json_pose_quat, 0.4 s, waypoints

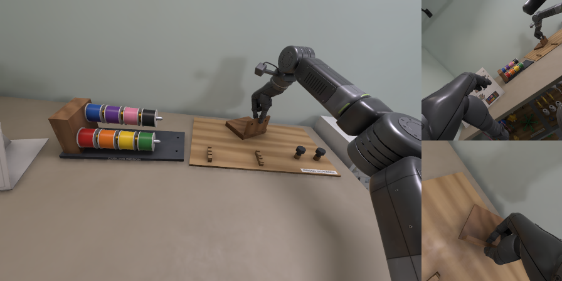R 677 -454 879, -25 0 -97, 97 -2 -25, 0, tips 15 34 125, 18 52 125, 6 45 63, -10 42 56, -22 41 51. L 200 330 1067, 45 -21 -87, -79 37 -50, 96, tips 15 12 123, 21 -106 124, 4 -106 125, -13 -107 122, -28 -104 102. Base. Head -24 20. Camera 239 -38 1173, 71 -39 -59, -39 -91 13
{"right": {"position": [0.677, -0.454, 0.879], "rotation": [0.089, -0.707, -0.696, 0.088], "gripper": 0.000, "thumb": [0.015, 0.034, 0.125], "index": [0.018, 0.052, 0.125], "middle": [0.006, 0.045, 0.063], "ring": [-0.010, 0.042, 0.056], "little": [-0.022, 0.041, 0.051]}, "left": {"position": [0.200, 0.330, 1.067], "rotation": [0.138, -0.519, 0.815, -0.218], "gripper": 0.096, "thumb": [0.015, 0.012, 0.123], "index": [0.021, -0.106, 0.124], "middle": [0.004, -0.106, 0.125], "ring": [-0.013, -0.107, 0.122], "little": [-0.028, -0.104, 0.102]}, "base": [0.000, 0.000, 0.000], "head": [-0.421, 0.344]}

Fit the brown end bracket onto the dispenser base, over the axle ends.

{"right": {"position": [0.672, -0.455, 0.877], "rotation": [0.064, -0.710, -0.699, 0.064], "thumb": [0.017, 0.053, 0.118], "index": [0.020, 0.037, 0.118], "ring": [-0.011, 0.043, 0.056], "little": [-0.021, 0.041, 0.052]}, "left": {"position": [0.200, 0.330, 1.066]}}
